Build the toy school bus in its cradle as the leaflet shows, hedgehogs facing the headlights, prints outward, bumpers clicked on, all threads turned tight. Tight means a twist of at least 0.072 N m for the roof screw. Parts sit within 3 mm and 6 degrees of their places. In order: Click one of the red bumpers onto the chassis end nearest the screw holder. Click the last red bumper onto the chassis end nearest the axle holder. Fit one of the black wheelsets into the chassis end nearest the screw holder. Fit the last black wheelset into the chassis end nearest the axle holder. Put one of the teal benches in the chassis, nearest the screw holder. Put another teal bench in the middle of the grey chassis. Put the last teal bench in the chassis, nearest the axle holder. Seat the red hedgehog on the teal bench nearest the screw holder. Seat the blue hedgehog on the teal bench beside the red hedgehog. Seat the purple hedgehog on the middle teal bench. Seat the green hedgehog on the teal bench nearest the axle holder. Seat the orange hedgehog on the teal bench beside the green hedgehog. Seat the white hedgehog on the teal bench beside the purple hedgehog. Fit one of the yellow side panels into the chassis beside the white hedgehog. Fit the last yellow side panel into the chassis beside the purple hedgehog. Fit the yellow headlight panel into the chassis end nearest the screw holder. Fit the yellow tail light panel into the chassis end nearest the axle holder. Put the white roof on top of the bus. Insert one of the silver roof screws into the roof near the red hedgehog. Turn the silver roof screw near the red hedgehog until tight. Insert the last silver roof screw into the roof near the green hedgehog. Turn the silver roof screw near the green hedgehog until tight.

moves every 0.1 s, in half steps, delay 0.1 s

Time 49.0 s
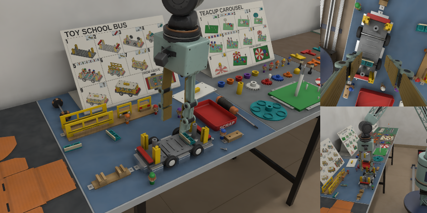C532 R510613419499600500431499573064e592447388

R378500494500438500500
R380502495499438502500
R378504496500438504500
R378502496500438504500
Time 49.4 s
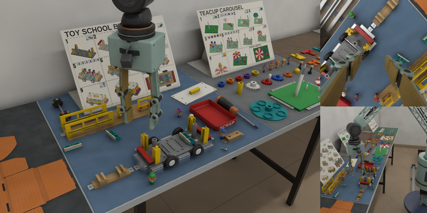C532 R485613419502600500406502535064e577459388

R378504494500438504500
R378504496500438504500
R379504497499438506500
R380508495499440506500
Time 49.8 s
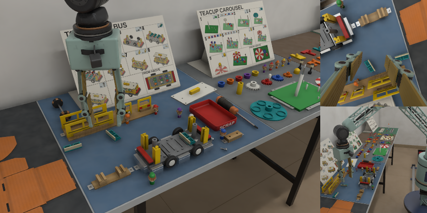C532 R460613418502600500401502490064e561474388

R389514495501444507500
R413534497502458505500
R445550498502472505500
R471552498
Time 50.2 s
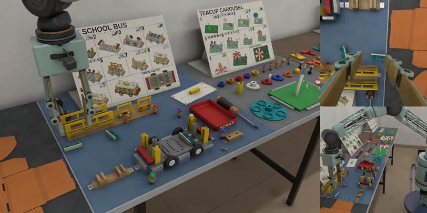C532 R440617417502600500410502456064e547493388

R489538499499496506500
R496520500
hold
R499500497501500503500
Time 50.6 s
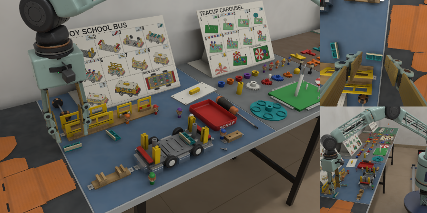C532 R437624417501600499412500453064e544499389

R501500498
hold
R499502502
R497510501
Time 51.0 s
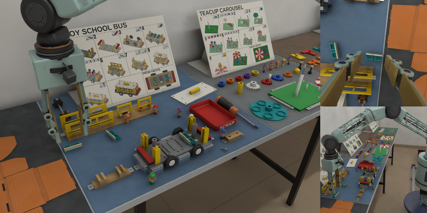C532 R437624417500600500412500452064e544498389

R497522501500498500500
R498536499
R500542500
R500538500
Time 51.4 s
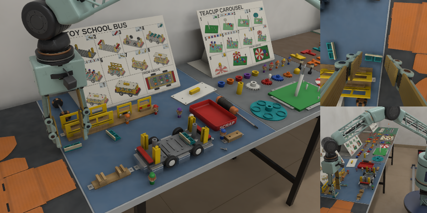C532 R437629417500600500412500452064e543500389

R500526500
R498510499
hold
R500500500
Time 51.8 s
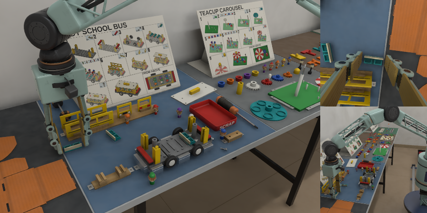C532 R437634417500600500412500452064e542503389

R502500501500500500479
hold
R500500500
hold
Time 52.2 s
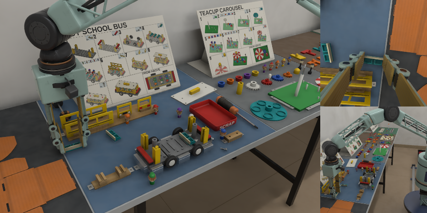C532 R437634417500600500412500452051e542503389

hold
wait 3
R500488500
R500472500
R503444499500502500500
